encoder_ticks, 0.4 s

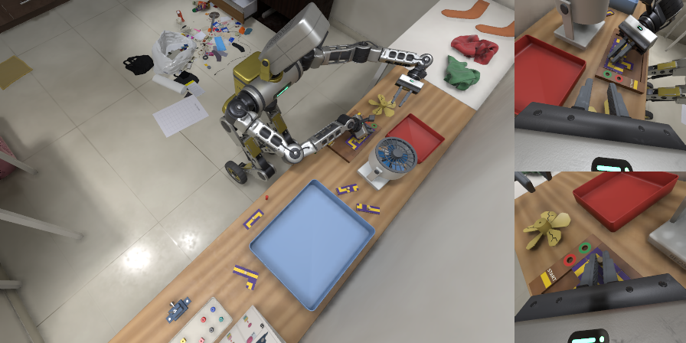R joints 69 -8 -79 74 -140 47 32, 493 261 39, 46 69 -56, 83 -55 0, 10. L joints 80 60 -65 41 -50 103 -91, 504 422 119, 14 -81 -57, -99 -16 0, 28. Torso joints 244. Base. Camera 567 -647 1090, -28 30 -91, 72 69 1
2837,1954,1148,2892,457,2577,2408,10,2963,2727,1307,2513,1478,3224,1013,28,244,0,0,2048

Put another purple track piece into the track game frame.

2832,1955,1149,2890,457,2571,2408,28,2963,2727,1307,2512,1477,3224,1013,28,244,0,0,2048
